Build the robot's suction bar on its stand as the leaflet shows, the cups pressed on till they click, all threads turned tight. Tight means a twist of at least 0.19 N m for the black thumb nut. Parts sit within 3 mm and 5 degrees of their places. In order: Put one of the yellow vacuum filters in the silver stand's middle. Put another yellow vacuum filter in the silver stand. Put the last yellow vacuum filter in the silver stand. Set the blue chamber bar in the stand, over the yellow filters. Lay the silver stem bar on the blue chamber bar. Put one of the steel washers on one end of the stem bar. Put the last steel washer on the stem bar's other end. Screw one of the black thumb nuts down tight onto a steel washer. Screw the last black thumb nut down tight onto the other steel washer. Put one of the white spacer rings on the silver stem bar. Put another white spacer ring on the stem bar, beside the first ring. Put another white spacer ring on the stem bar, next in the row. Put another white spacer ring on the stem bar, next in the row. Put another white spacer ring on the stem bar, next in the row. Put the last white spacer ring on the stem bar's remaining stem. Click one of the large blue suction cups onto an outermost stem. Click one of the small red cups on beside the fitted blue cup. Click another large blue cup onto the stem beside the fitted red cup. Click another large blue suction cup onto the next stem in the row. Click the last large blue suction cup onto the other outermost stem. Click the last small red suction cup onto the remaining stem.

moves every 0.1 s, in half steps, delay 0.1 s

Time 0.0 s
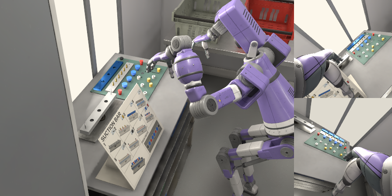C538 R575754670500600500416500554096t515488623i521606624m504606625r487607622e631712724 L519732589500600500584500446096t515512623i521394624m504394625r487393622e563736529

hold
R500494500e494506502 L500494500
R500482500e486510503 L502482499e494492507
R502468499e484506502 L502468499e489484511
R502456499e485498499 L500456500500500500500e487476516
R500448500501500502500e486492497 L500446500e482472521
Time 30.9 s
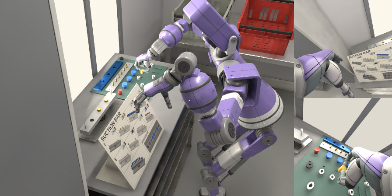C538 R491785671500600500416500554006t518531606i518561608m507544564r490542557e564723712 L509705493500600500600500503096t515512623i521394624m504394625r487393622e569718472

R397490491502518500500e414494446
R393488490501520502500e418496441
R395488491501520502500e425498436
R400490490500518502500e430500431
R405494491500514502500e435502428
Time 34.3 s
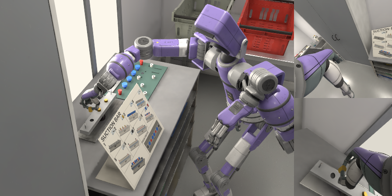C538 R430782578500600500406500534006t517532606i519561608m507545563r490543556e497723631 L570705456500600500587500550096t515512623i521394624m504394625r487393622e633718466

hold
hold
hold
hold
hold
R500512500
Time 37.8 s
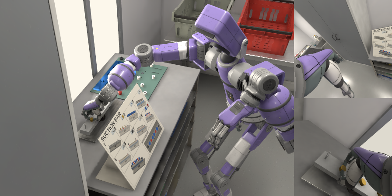C538 R430799578500600500406500534007t518531606i519561608m507545563r490543556e498732629 L570705456500600500587500550096t515512623i521394624m504394625r487393622e633718466

Rt500498500i500502500
Rt500497500i500502500
R500498500t500497500i500503500
R500482500t499493500i499508499m500499504r500499504
R500462500t499496500i499507499m500499506r500498506e497476506
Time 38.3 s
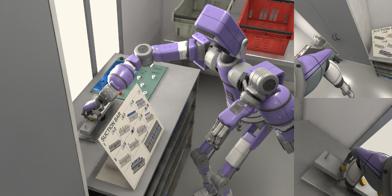C538 R430800578500600500406500534011t518528606i518564608m507545563r490543556e498732629 L570705456500600500587500550096t515512623i521394624m504394625r487393622e633718466

R500440500i499504500m500500506r500498508e498464511
R500428500i499500500m500500506e498462511
R500428500m500500506r500500504
R500442500
R500466500
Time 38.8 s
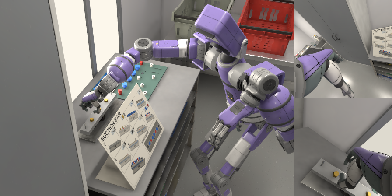C538 R430784578500600500406500534018t517524606i517570608m507544572r490540564e497724631 L570705456500600500587500550096t515512623i521394624m504394625r487393622e632718466

R500488500
hold
hold
Rt500499501i500501502m500500501
Rt501494509i500508511m499501512
Rt501482516i501522517m498514535
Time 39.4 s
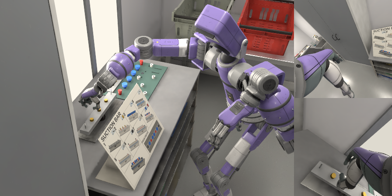C538 R430780578500600500406500534019t517523607i517571609m507544575r490541566e497722632 L570705456500600500587500550096t515512623i521394624m504394625r487393622e632718466

Rt501472515i504530513m499537546
Rt498472507i505522505m501557536
Rt499483501i506509500m502542517
Rt498493499i504504499m501526502
Rt499497499m500511499
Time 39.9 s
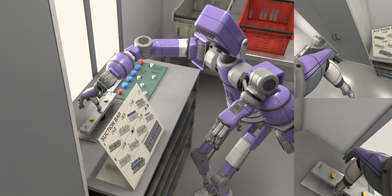C538 R430780578500600500406500534095t517490624i523603625m506598627r490541566e497723632 L570705456500600500587500550096t515512623i521394624m504394625r487393622e632718466

hold
Rt499498500
R500500506t499509502i500494501m500497500
R502502521t500515502i500488501m500491500
R502502542t500516501i500486501m500488500
